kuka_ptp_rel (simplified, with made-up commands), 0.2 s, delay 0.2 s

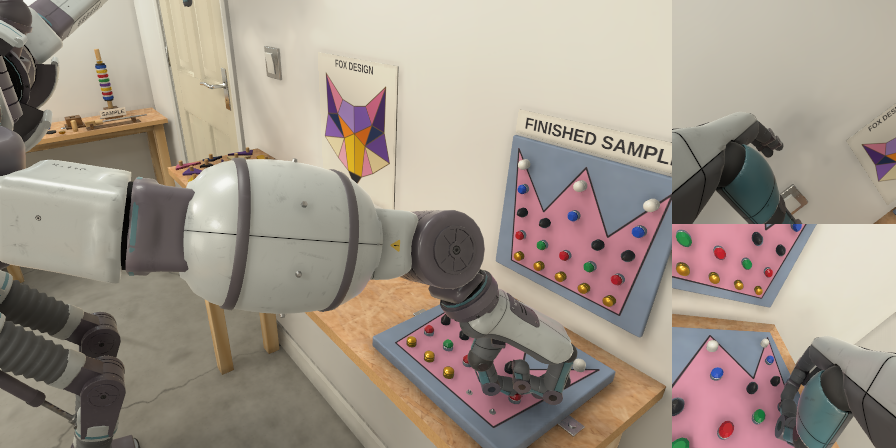R joints 121 89 -107 79 68 -44 42, 639 -854 868, 1 -1 -100, 78 -63 1, 0, tips 23 49 131, 28 65 132, 9 55 85. L joints 149 47 -73 133 73 -101 80, 558 97 1345, 36 3 -93, -93 0 -36, 119, tips 22 14 152, 30 -130 154, 6 -130 154. Torso joints 409. Base. Camera 250 -1147 1346, 39 80 -46, 89 -45 -3

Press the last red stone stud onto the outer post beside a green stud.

R: PTP_REL {A1 1.12, A2 1.56, A3 2.03, A4 2.69, A5 -1.00, A6 -2.92, A7 -0.44}
R: SET_thumb({thumb_x -0.6, thumb_y -2.8, thumb_z 0.8})
R: SET_index({index_x -0.4, index_y 3.3, index_z 1.4})
L: PTP_REL {A1 0.13, A2 0.62, A3 0.34, A4 0.48, A5 0.34, A6 0.00, A7 0.00}
